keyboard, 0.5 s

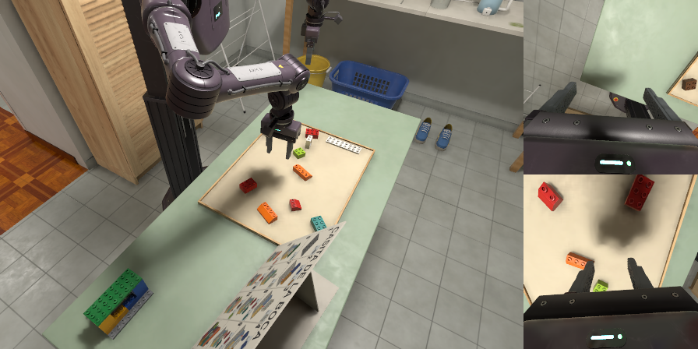R 63 691 732, 0 100 0, -91 0 41, 54. L 204 617 1228, 0 100 0, -22 0 -97, 110. Base. Camera 795, 1 74 68, 100 -1 0

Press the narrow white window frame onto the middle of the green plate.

R> d83 f6 w93 q1 L> w1
